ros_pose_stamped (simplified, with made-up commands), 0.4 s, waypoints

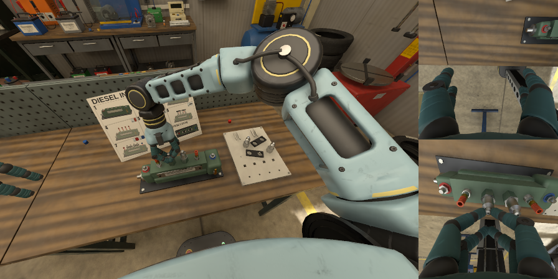R 408 68 178, -25 -3 -97, 11 -99 1, 5, tips 18 -10 130, 19 11 130, -19 5 129, -19 -5 129. L 315 398 306, 0 0 -100, 0 -100 0, 112, tips 19 66 131, 19 -66 131, -19 -66 131, -19 66 131. Base. Head -13 52. Camera 127 -14 596, 60 -14 -78, -22 -98 0
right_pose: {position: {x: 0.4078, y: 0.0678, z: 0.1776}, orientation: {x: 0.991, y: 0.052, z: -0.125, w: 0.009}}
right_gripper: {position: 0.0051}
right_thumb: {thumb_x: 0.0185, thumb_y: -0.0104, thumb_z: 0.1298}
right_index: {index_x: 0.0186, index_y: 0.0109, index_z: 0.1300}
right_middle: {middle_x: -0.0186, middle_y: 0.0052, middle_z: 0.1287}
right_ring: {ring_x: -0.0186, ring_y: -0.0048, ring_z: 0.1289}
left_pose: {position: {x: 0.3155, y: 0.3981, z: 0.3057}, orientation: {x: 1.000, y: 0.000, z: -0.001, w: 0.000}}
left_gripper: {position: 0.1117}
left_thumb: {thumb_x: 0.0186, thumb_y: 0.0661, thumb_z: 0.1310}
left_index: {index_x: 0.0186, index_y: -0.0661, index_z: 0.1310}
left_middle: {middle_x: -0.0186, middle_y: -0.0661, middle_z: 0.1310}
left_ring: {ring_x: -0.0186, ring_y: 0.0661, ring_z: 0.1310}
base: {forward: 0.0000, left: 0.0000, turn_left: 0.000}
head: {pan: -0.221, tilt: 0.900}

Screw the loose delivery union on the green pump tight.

right_pose: {position: {x: 0.4108, y: 0.0789, z: 0.1779}, orientation: {x: 0.956, y: -0.265, z: -0.121, w: -0.034}}
right_gripper: {position: 0.0098}
right_thumb: {thumb_x: 0.0183, thumb_y: -0.0137, thumb_z: 0.1299}
right_index: {index_x: 0.0186, index_y: 0.0145, index_z: 0.1302}
right_middle: {middle_x: -0.0186, middle_y: 0.0086, middle_z: 0.1289}
right_ring: {ring_x: -0.0186, ring_y: -0.0082, ring_z: 0.1290}
left_pose: {position: {x: 0.3159, y: 0.3978, z: 0.3057}, orientation: {x: 1.000, y: 0.000, z: -0.001, w: -0.001}}
base: {forward: -0.0002, left: 0.0004, turn_left: 0.000}
